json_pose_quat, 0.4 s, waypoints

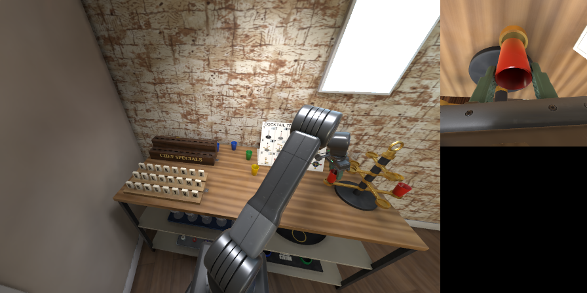R 554 -511 915, 5 -33 -94, 98 17 -1, 46. Base. Head 9 36. Camera -81 11 1487, 80 12 -58, 15 -99 0
{"arm": {"position": [0.554, -0.511, 0.915], "rotation": [0.128, 0.633, 0.755, -0.113], "gripper": 0.046}, "base": [0.000, 0.000, 0.000], "head": [0.149, 0.620]}

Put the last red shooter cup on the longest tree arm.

{"arm": {"position": [0.553, -0.509, 0.915], "rotation": [0.128, 0.633, 0.756, -0.113], "gripper": 0.041}}
